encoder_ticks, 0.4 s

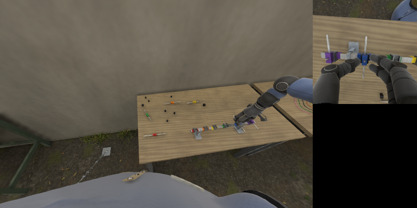R joints 93 72 -111 105 -72 -4 15, 638 -570 134, 1 1 -100, -29 96 0, 24, tips 0 -24 177, 15 22 178, -15 22 178. Torso joints 863. Base. Camera 132 2 834, 63 10 -77, 16 -99 -1
3111,2871,786,3242,1227,2005,2218,24,0,-24,177,15,22,178,-15,22,178,863,0,0,2048

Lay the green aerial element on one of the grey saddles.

3131,2809,788,3316,1206,1996,2329,26,0,-25,177,15,23,178,-15,23,178,862,0,0,2048
